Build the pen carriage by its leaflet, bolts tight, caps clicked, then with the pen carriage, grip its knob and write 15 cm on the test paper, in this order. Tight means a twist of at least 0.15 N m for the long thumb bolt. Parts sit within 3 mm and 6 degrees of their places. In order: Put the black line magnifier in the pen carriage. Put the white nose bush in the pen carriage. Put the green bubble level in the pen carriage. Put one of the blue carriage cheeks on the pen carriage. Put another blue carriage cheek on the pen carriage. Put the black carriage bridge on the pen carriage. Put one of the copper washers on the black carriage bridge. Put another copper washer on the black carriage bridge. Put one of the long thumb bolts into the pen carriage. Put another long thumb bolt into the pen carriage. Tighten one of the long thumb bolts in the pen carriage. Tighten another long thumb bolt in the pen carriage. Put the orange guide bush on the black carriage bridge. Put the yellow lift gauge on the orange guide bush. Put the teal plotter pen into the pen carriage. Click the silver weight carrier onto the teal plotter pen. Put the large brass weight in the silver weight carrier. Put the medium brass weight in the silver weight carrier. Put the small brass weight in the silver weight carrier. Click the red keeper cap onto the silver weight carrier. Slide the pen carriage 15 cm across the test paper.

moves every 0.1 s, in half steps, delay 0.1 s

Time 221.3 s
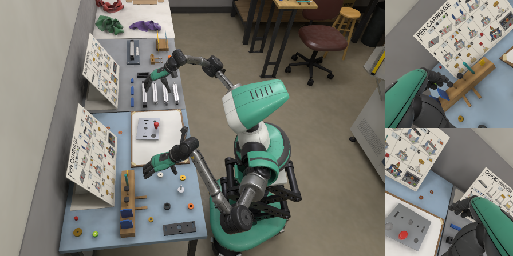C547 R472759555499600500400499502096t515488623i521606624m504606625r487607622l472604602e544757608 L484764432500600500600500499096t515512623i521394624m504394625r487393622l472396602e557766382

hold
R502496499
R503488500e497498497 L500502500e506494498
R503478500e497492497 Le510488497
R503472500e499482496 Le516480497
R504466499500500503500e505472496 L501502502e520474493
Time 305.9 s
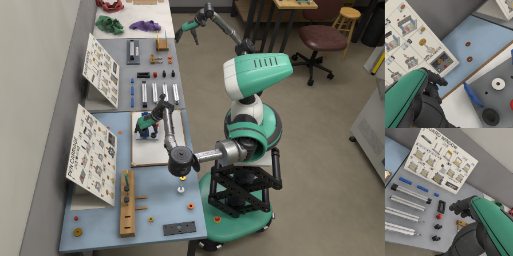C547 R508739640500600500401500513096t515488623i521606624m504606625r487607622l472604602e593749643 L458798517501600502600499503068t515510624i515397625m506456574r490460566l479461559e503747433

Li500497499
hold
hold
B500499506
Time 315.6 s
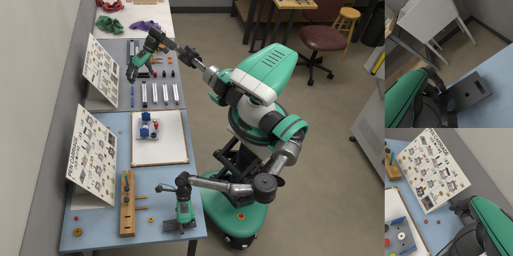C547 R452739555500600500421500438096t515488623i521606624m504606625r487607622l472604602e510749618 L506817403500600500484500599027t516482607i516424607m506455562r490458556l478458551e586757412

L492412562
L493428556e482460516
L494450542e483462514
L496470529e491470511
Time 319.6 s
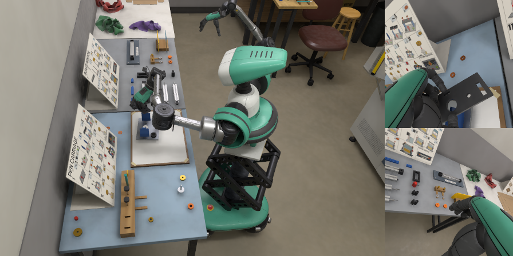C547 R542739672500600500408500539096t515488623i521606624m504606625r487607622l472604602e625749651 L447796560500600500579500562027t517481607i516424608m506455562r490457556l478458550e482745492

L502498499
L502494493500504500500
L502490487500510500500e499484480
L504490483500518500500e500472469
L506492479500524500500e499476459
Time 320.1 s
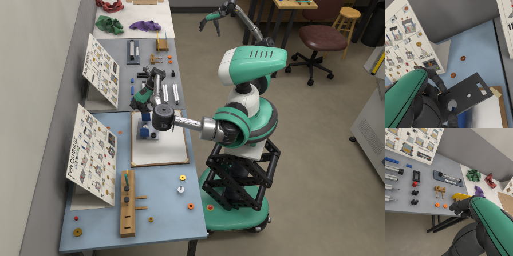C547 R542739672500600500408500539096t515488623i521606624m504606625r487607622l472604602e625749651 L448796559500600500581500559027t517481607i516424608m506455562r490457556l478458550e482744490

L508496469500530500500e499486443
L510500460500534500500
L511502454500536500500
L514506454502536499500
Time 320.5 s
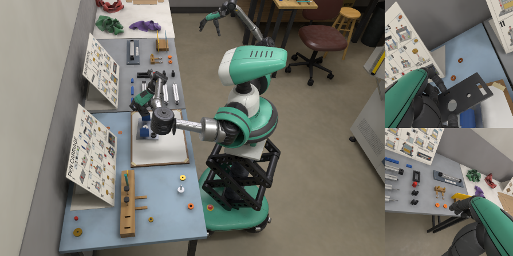C547 R542739672500600500408500539096t515488623i521606624m504606625r487607622l472604602e625749651 L449795552500600500592500540027t517481607i516424608m506455562r490457556l478458550e482741475

L512506456502534499500
L512508458500534500500
L511508467500532500500
L508506475500526500500
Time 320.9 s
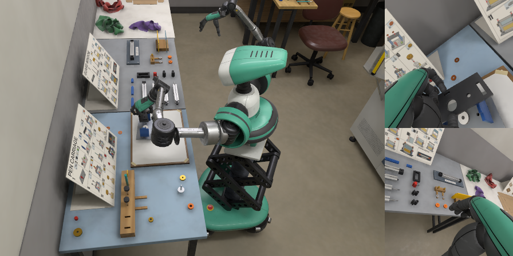C547 R542739672500600500408500539096t515488623i521606624m504606625r487607622l472604602e625749651 L452797544500600500599500516027t517481607i516424608m506455562r490457556l478458550e485742461

L506508482500518500500
L505512488500512500500
L502508493500508500500
L500502497
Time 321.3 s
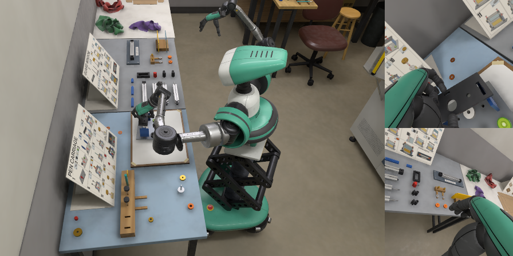C547 R542739672500600500408500539096t515488623i521606624m504606625r487607622l472604602e625749651 L453799541500600500600500505027t517481607i516424608m506455562r490457556l478458550e486743456

hold
hold
hold
hold
hold
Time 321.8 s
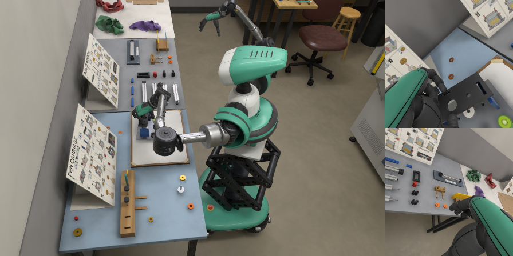C547 R542739672500600500408500539096t515488623i521606624m504606625r487607622l472604602e625749651 L453799540500600500600500503027t517481607i516424608m506455562r490457556l478458550e486743456

hold
L498498501
Lt499494498
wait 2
L502500499503500497500
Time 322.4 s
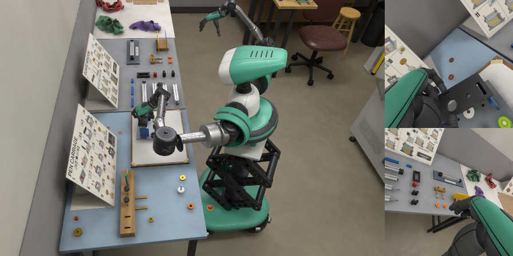C547 R542739672500600500408500539096t515488623i521606624m504606625r487607622l472604602e625749651 L452799541500600500600500503027t516481607i516424608m506455562r490457556l478458550e486743456

L502500499506500498500
L500502497509500495500
L499502498513502494500
L499502498515502493500
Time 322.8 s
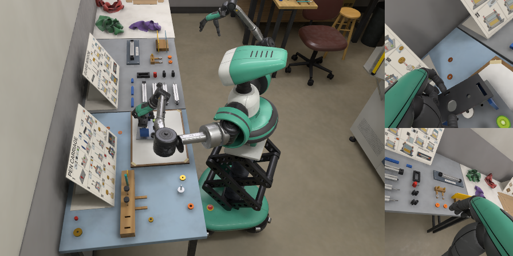C547 R542739672500600500408500539096t515488623i521606624m504606625r487607622l472604602e625749651 L453800541502600504600498503027t516481607i516424608m506455562r490457556l478458550e487744454

L499502498513502494500
L499500498510500494500
L500500500506500495500
L500500500503500497500
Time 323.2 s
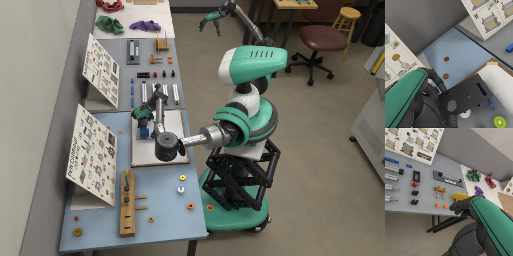C547 R542739672500600500408500539096t515488623i521606624m504606625r487607622l472604602e625749651 L452800541507599513600493502027t516481607i516424608m506455562r490457556l478458550e489746450

hold
hold
hold
L502500499503500497500
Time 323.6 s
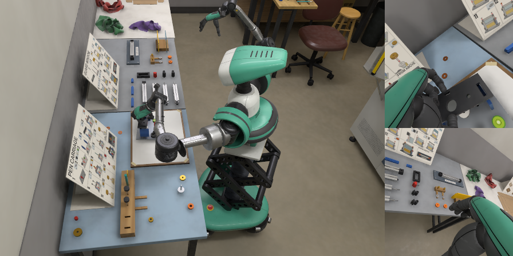C547 R542739672500600500408500539096t515488623i521606624m504606625r487607622l472604602e625749651 L452801541508599514600492501027t516481607i516424608m506455562r490457556l478458550e489746450

L499500498505498493500
L499502498505496488500
L497502500505496488500
L499504498504498489500
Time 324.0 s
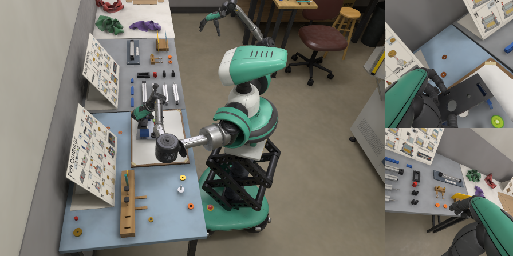C547 R542739672500600500408500539096t515488623i521606624m504606625r487607622l472604602e625749651 L452801541513598517599486503027t516481607i516424608m506455562r490457556l478458550e489747449

L499504498502500493500
L500504497500500494500
L500504497500500494500
L502504499
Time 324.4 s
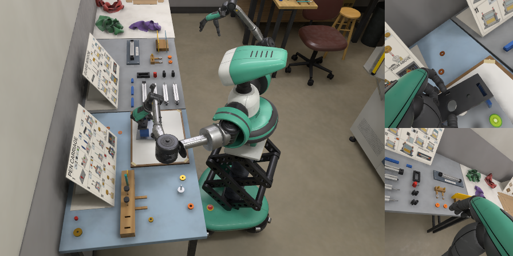C547 R542739672500600500408500539096t515488623i521606624m504606625r487607622l472604602e625749651 L452802541517597518598482503027t516481607i516424608m506455562r490457556l478458550e489747449

L503502500500500500500
L506500500501500504500
L504500499501500507500
L503502500499500511500
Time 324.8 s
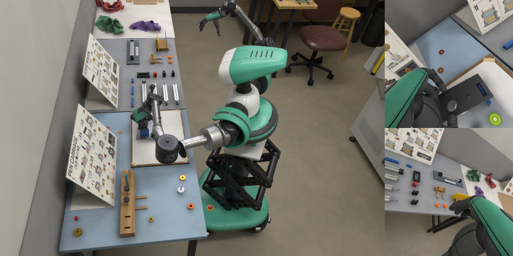C547 R542739672500600500408500539096t515488623i521606624m504606625r487607622l472604602e625749651 L453803541518597519598481503027t516481607i516424608m506455562r490457556l478458550e489748448

L502502499499500514500
L503502500499500514500
L500502500501500510500
L501502502501500507500
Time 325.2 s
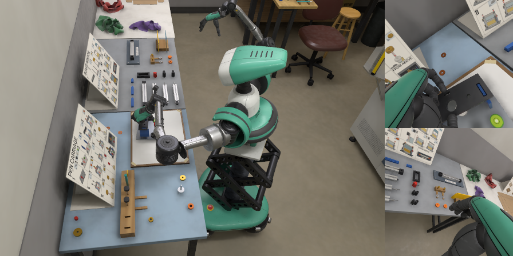C547 R542739672500600500408500539096t515488623i521606624m504606625r487607622l472604602e625749651 L453803540510598518599490503027t516481607i516424608m506455562r490457556l478458550e489748448

hold
hold
hold
Lt500497499i500504499
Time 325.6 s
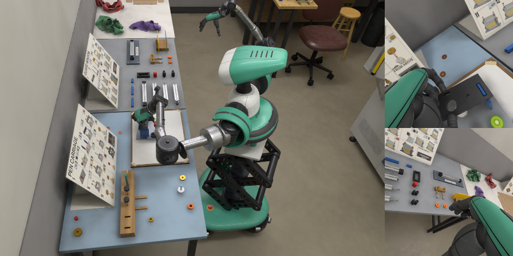C547 R542739672500600500408500539096t515488623i521606624m504606625r487607622l472604602e625749651 L453804541507598518600493503027t516481607i516424608m506455562r490457556l478458550e489748448

Lt500500501i500501500
Lt500501500i500499500
Lt499502501i500498500
Lt499502501i500497501
Lt499503502i499497502
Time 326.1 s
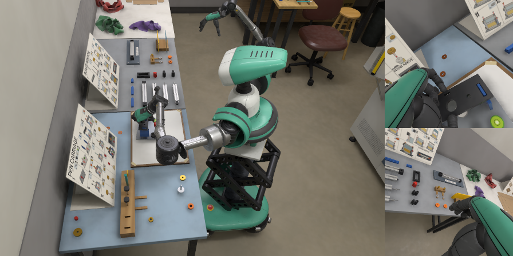C547 R542739672500600500408500539096t515488623i521606624m504606625r487607622l472604602e625749651 L453804541507598518600493503029t515483607i516422608m506455562r490457556l478458550e489748448

Lt499504504i499497504m500500501r500500501l500500501
Lt500503503m500501506r500502504l500502504
L500492500m500500507r500501503l501503504
L500478500m500500506r500502506l501501504
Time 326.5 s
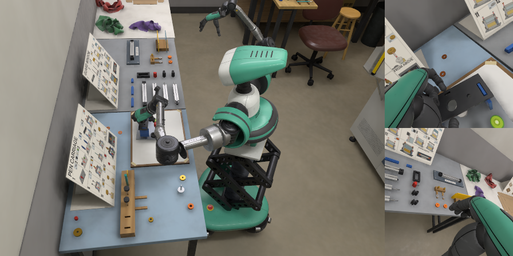C547 R542739672500600500408500539096t515488623i521606624m504606625r487607622l472604602e625749651 L453804541507598518600493503035t515487611i515419612m506456564r490458557l478459552e489748448

L490464506497502500500t500498499i500502499m500500507r500501507l501501506
L469460519496506501500t501495499i501505499m500501503r500501504l501500503
L444474537493508504500t501496495i501504495m500501503r500500503l500500503e481484545
L422496550491510505500t500501500i500501500m500500501l500500501e475490566
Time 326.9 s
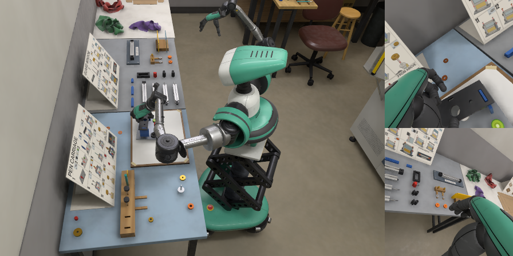C547 R542739672500600500408500539096t515488623i521606624m504606625r487607622l472604602e625749651 L450798542507598517600493501032t515485610i515421612m506456573r490460565l479461558e489747450

L408518552491510505500t500499500i500501500m500500499r500500499l500500499e474502574
L400528543491512505500t500498498i500502498m500500501r500500501l501500501e479512571
L397536521492512506500t501498497i501502497r500500501e485516557
L395540500492512506500t501498498i501501498e491520542
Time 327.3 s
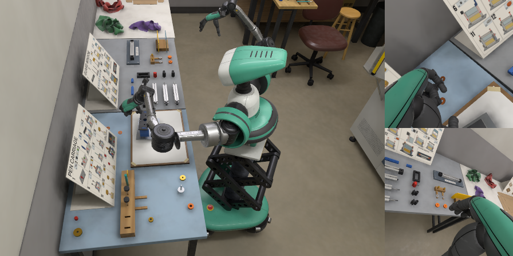C547 R542739672500600500408500539096t515488623i521606624m504606625r487607622l472604602e625749651 L433800551506599510600495494028t516483609i516424610m506457573r490460565l479461558e484746463

L398544479494510508500t501496500i501504500e493520529
L402548462492510506500t500498499i500502499r500500499l500500499
L414548457492510506500t500499500i500502500r500501500l500500499
L428552459494508508500t500501500r500501500l500501500
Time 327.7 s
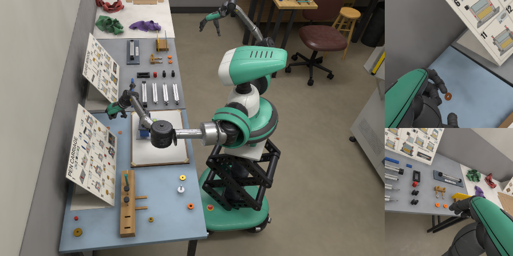C547 R542739672500600500408500539096t515488623i521606624m504606625r487607622l472604602e625749651 L413808548504600504599497487022t517479607i517427608m506457574r490460566l479461560e482750471

L453550472495508507500t500499500i500503500m500500499r500500499l500500499
L474544485t500499500i500502500m500499500r500499500l500500501
L490530495
L499516498500500503500t500497499i500503499m500500499r500500499l501500500
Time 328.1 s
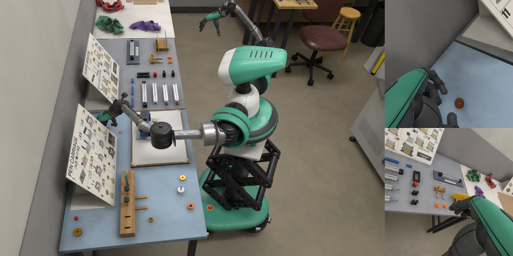C547 R542739672500600500408500539096t515488623i521606624m504606625r487607622l472604602e625749651 L402819542501600500598499481021t516479606i517429607m506456574r490460566l479461559e482756474

Lt500499500i500501500m500501500r500501500
Lt500497499i500503499m500500499r500500499l500500499
Lt501500501i500499501m500500501r500500501l500500501
L500502500l500500501
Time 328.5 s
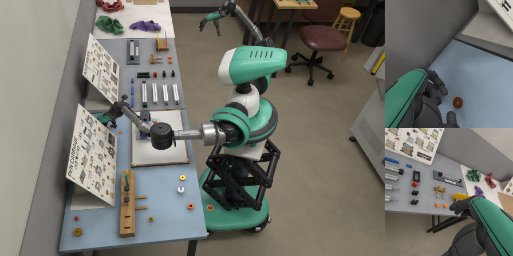C547 R542739672500600500408500539096t515488623i521606624m504606625r487607622l472604602e625749651 L402820542500600500598500481018t516476606i517432607m506456573r490460565l479461559e482756474

L498512501
L497524505i500499500
L497530505
L498526504
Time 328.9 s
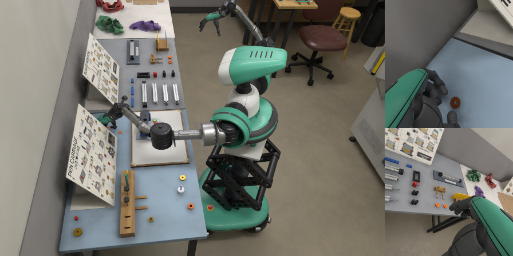C547 R542739672500600500408500539096t515488623i521606624m504606625r487607622l472604602e625749651 L401823543500600500598500481019t517477607i517430608m506456574r490460566l479461560e482758475

L498514501
L500506500t500500499
hold
hold
L500500500
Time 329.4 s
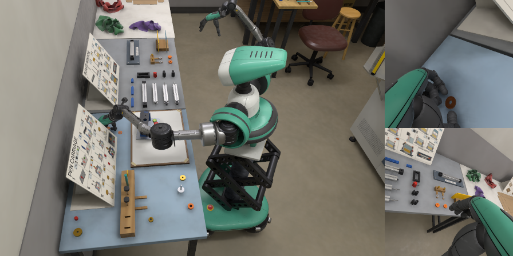C547 R542739672500600500408500539096t515488623i521606624m504606625r487607622l472604602e625749651 L401826543500600500598500482019t517477606i517430607m506456574r490460566l479461560e482759476

L500502500
Lt500495500i500505500
Lt500489500i501511500
Lt500489500i501511500
Lt500492500i500505500
Lt500501500i500501500
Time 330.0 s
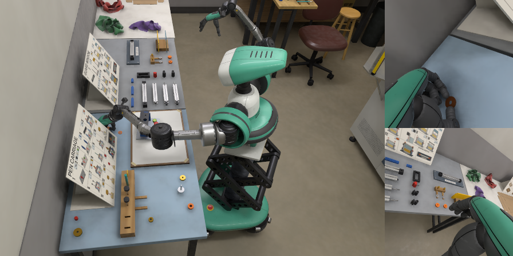C547 R542739672500600500408500539096t515488623i521606624m504606625r487607622l472604602e625749651 L401826543500600500598500482007t517469607i518438608m506456574r490460566l479461560e482759476

Lt500503498i500503498m500500498r500500498l500500498
Li501504498m500500497r500500497l501500497
Lt501499499i501505499m500500497r500500497
Lm500500497r500500497l501499497
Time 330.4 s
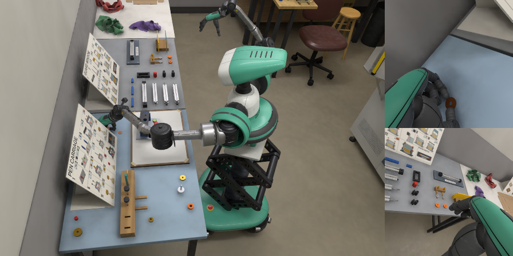C547 R542739672500600500408500539096t515488623i521606624m504606625r487607622l472604602e625749651 L401826543500600500598500482009t517472605i518440607m506456572r490460564l479461558e482760476

L500502500i500503500m500500497r500500497
Lt500498499m500500497r500500497l500500498
Lm500500497r500500497l500500498
Lm500500497l500500498
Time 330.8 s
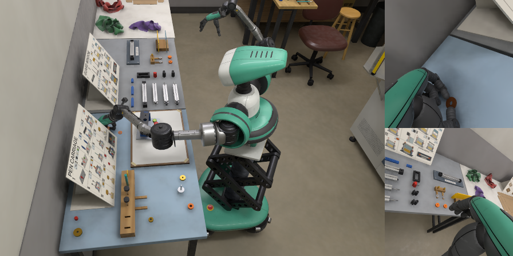C547 R542739672500600500408500539096t515488623i521606624m504606625r487607622l472604602e625749651 L401826543500600500598500481007t518470606i518439608m506456568r490460561l479461555e482760476

hold
Lm500499498r500499499l500499499
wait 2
L502490499m500500499r499499499l500499499
L507476499
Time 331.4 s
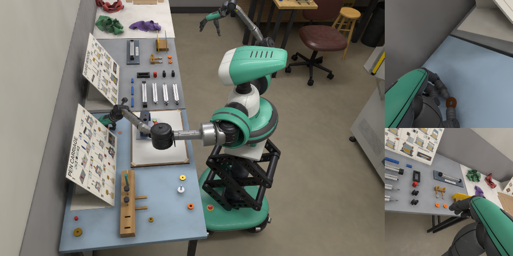C547 R542739672500600500408500539096t515488623i521606624m504606625r487607622l472604602e625749651 L401826543500600500598500481008t518470606i518439608m506455565r490459558l479459553e482760476

L525460502
L551452504
L572444505500498500500
L583442505e507464455
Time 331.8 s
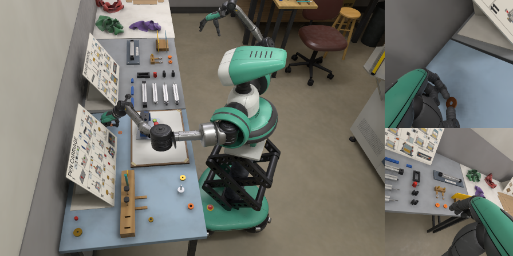C547 R542739672500600500408500539096t515488623i521606624m504606625r487607622l472604602e625749651 L410817544499600500598501482008t518470606i518439608m507456564r490459558l478459552e482755469

L589442506499498498500
L592444506500498497500
L595446506500498497500
L595446506499498498500
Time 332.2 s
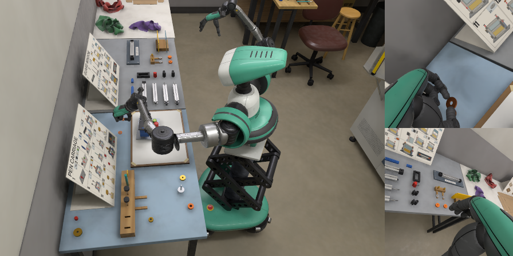C547 R542739672500600500408500539096t515488623i521606624m504606625r487607622l472604602e625749651 L428805545499600501599501483008t518470606i518439608m507456564r490459558l478459552e484749461

L596452505499498498500e507474484
L595458506499498498500e507472486
L587472507500496497500
L576488506i501504498r500499499
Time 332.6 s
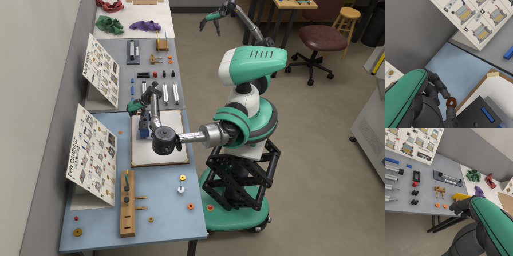C547 R542739672500600500408500539096t515488623i521606624m504606625r487607622l472604602e625749651 L444798546498600500599502485008t518470606i518439608m507456564r490459558l478459552e485745458

L548508504
L523520502
L506518500499500498500
hold
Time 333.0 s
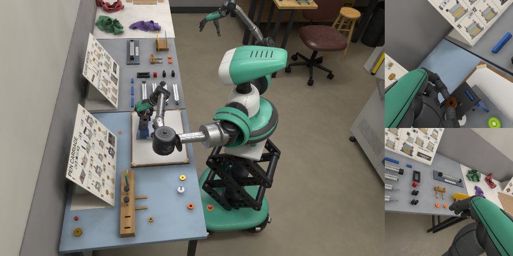C547 R542739672500600500408500539096t515488623i521606624m504606625r487607622l472604602e625749651 L453799547499600500599501486008t518470606i518439608m507456564r490458557l478459552e485745458

hold
hold
L502504506
L503510510
L502512509
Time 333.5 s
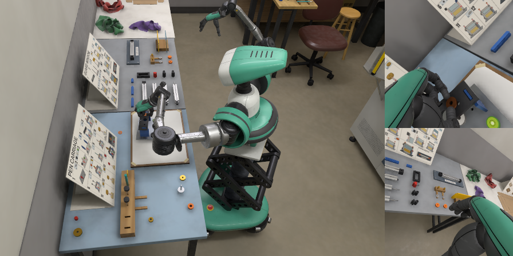C547 R542739672500600500408500539096t515488623i521606624m504606625r487607622l472604602e625749651 L453801548500600500599500486008t518470606i518439608m507456564r490458557l478459552e485746459

L501510504
L501508502
L501506502
L500504500
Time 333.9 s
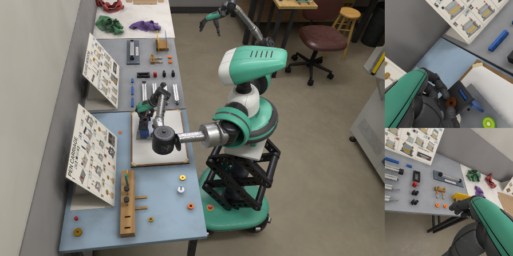C547 R542739672500600500408500539096t515488623i521606624m504606625r487607622l472604602e625749651 L453802549500600500599500486008t518470606i518439608m507456564r490458557l478459552e485747460

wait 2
Lt499499499i500503498
Lt500500499i500501500
Lt500501500i500499500
Lt500502500
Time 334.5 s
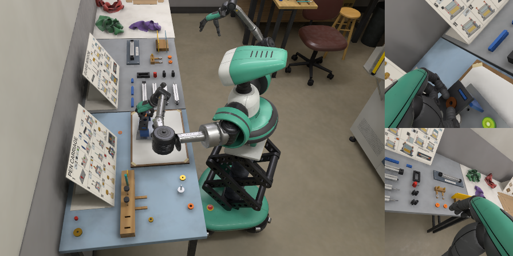C547 R542739672500600500408500539096t515488623i521606624m504606625r487607622l472604602e625749651 L453803549500600500599500486008t518471606i518439608m507456564r490458557l478459552e485747460

Lt500502500i500497500
Lt500503500i500497500
Lt499505500i499492500m500500502r500501501l500501501
Li499492500m500501505r500500502l501502503
Li499493500m500500506r500501506l501502503
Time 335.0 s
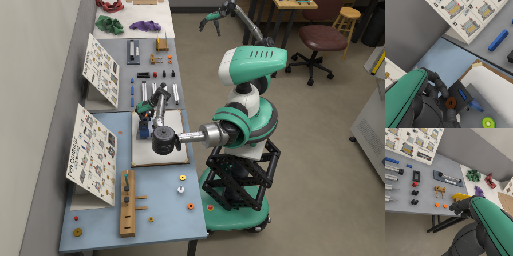C547 R542739672500600500408500539096t515488623i521606624m504606625r487607622l472604602e625749651 L453803549500600500599500486014t518474606i518436607m507456565r490458557l478459552e485747460

Lt500499500i499496501m500500506l501501506
L500498500m500500505
L500486500t500498500r500500502l500500503
L499472498500504500500r500500502
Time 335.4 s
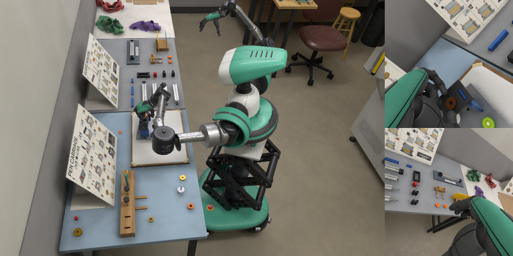C547 R542739672500600500408500539096t515488623i521606624m504606625r487607622l472604602e625749651 L453803549500600500599500486018t517476606i517429608m507456573r490459563l479461558e485747460

L490462498500514500500i500502500r500500502l500500501
L481464493500524500500i500501500r500501502
L466482487500532500500t500498500i500503499m500500499r500501500l500500499
L455502481500536500500t500501500i500501500m500500501r500500501l501500500e513502466
